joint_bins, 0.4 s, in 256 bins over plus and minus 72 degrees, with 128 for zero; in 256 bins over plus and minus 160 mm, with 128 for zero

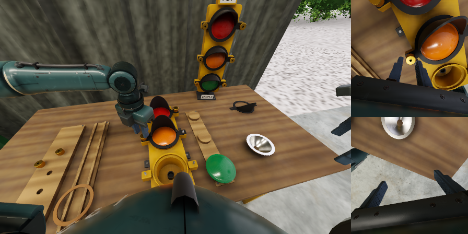R joints 133 95 -115 115 -85 108 -30, 321 -449 1022, -1 1 -100, 79 -61 -1, 110. L joints 103 43 -99 120 98 -85 -129, 377 143 967, -1 0 -100, -41 -91 1, 30. Torso joints 375. Base. Head 3 44. Camera 112 4 1307, 72 4 -69, 5 -100 0

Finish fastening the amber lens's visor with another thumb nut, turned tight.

128 128 128 128 128 128 128 255 134 158 125 137 129 123 157 85 128 128 128 128 128 128
